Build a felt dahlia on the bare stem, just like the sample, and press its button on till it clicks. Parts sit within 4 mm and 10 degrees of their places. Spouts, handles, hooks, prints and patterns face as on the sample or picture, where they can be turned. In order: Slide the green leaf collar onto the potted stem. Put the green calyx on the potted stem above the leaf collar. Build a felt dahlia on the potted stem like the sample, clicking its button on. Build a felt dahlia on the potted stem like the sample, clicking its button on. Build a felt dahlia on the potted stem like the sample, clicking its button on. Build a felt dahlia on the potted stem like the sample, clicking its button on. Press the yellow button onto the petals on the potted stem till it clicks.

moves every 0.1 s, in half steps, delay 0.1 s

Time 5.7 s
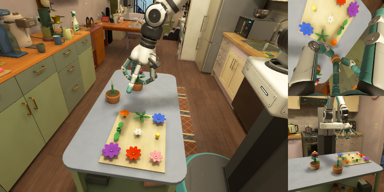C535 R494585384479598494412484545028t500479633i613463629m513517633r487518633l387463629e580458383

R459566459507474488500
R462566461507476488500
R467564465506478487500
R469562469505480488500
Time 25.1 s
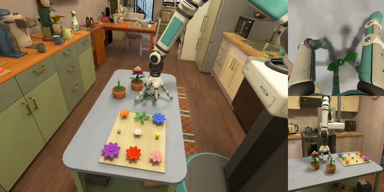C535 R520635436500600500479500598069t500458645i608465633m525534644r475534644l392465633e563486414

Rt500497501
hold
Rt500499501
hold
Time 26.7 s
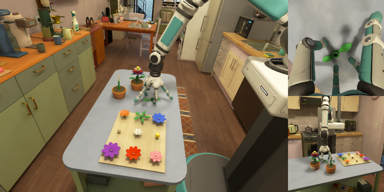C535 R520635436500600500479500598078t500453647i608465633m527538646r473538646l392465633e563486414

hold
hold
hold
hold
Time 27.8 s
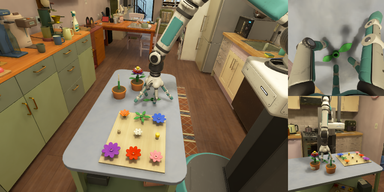C535 R520635436500600500479500598072t500456645i608465633m526536646r474536646l392465633e563486414

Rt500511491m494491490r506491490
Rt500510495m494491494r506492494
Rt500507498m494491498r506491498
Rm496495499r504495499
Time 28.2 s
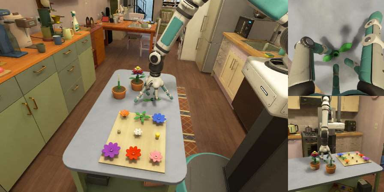C535 R520635436500600500479500598042t500472633i608465633m517523633r483524633l392465633e563486414

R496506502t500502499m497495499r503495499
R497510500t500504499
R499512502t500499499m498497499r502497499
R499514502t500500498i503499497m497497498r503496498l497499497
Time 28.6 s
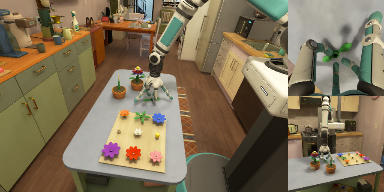C535 R520635436500600500479500598031t500475632i608465633m514518633r486518633l392465633e563486414

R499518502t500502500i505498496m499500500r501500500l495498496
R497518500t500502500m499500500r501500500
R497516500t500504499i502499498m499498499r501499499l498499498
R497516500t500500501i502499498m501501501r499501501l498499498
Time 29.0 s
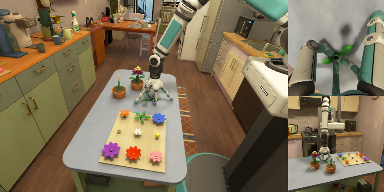C535 R520638436500600500479500598027t500477632i611464631m512517632r488517632l389464631e562488414

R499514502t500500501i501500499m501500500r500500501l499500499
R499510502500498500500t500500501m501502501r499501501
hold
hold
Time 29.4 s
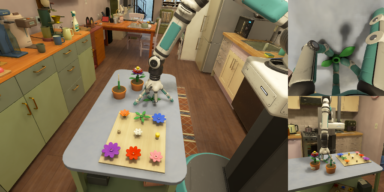C535 R520640436500600500478500598027t500477632i612463630m512517632r488517632l388464630e561490415

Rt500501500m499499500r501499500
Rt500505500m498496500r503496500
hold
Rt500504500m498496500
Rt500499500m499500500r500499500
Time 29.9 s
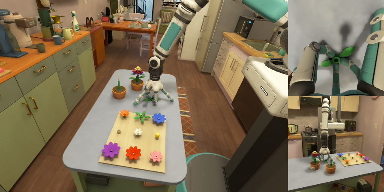C535 R520640436500600500478500597019t500482632i612464629m511514632r490514632l388464629e561490415

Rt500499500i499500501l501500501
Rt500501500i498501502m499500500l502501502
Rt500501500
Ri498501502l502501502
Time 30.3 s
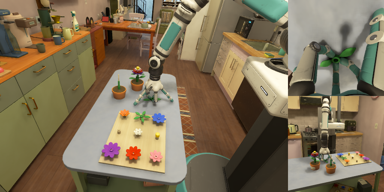C535 R520640436500600500478500597019t500482632i611464631m510514632r490513632l389464631e561490415

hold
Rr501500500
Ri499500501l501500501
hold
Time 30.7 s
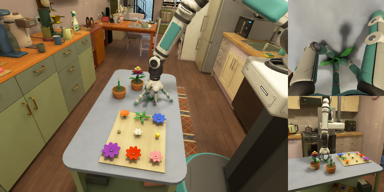C535 R520640436500600500478500597018t500482632i610464632m510514632r490513632l390464632e561490415

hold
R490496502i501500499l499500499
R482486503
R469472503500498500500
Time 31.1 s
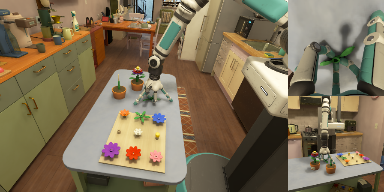C535 R519638436500600500478500597018t500482632i610465632m510514633r491513632l390465632e561489414

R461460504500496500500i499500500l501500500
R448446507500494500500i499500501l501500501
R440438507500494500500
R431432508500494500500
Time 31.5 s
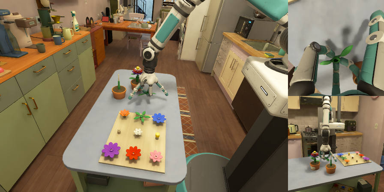C535 R510628437500600501474499597018t500482632i610464632m510514633r491513632l390464632e562486412

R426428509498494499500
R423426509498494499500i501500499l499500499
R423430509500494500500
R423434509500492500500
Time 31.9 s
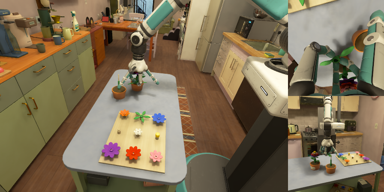C535 R492610439500600500469500595018t500482632i610464632m510514633r491513632l390464632e562484409

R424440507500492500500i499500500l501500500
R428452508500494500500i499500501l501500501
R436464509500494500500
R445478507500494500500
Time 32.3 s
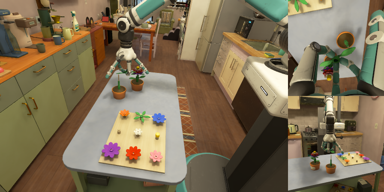C535 R479599440501600500465500594018t500482632i610464632m510514633r491513632l390464632e559488408

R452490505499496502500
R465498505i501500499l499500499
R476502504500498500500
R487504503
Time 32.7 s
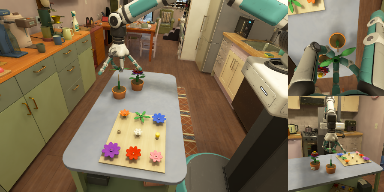C535 R471596441500600500463500593018t500482632i610464632m510514633r491513632l390464632e556495408

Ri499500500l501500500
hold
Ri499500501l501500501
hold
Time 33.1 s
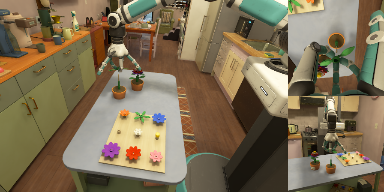C535 R470596441500600500462500592018t500482632i609465632m510514633r491513632l391465632e555496408

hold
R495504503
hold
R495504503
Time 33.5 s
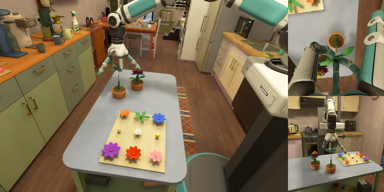C535 R470596441500600500462500593018t500482632i609464632m510514633r491513632l391464632e555497409

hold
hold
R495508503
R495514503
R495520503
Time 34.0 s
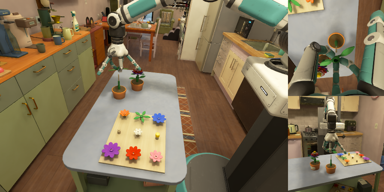C535 R470596442500600500462500593018t500482632i609464632m510514633r491513632l391464632e555497409

R493524502
R493526502
R496524502
R496518502
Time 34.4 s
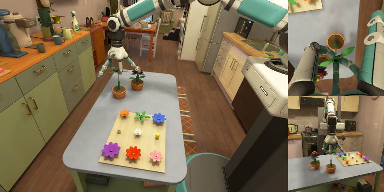C535 R469601442500600500462500593018t500482632i609464632m510514633r491513632l391464632e554500409

R496514502
R496512502
R496510502
R495510503
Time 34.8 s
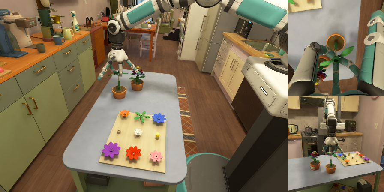C535 R469603442500600500462500593018t500482632i609464632m510514633r491513632l391464632e554501409

R495512503
R497512503
R497512503
R496514502
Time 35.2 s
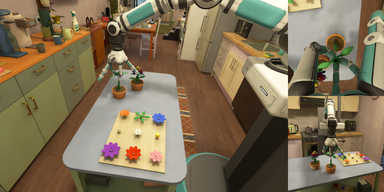C535 R469605442500600500462500593018t500482632i609464632m510514633r491513632l391464632e553502409

R496514502
R496510502t500501500i503499497m500499500r500499500l497499497
R495508503
Ri501500499l499500499
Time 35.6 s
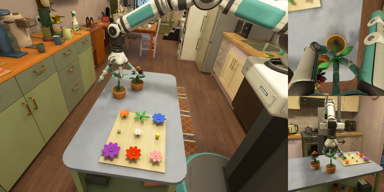C535 R469607442500600500462500593018t500483632i610464631m510514633r491513632l390464631e553503409

R496506502
Ri498500502l502500502
hold
Ri498500501
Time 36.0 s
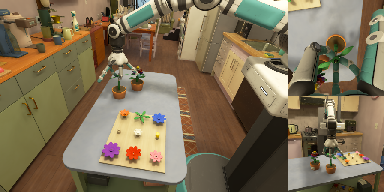C535 R469607442500600500462500593017t500483632i611464631m510513633r491513632l389464631e553504409

R496508502i500500499l500500499
R496516502i501500499
R496524502i501500500l499500499
R495528503
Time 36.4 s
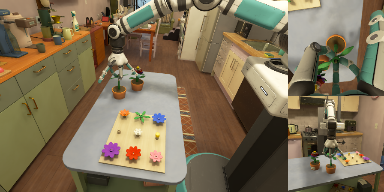C535 R469609442500600500462500593017t500483632i610464631m510513633r491513632l392465634e552505410

R495524503
R496518502
hold
Ri501500499
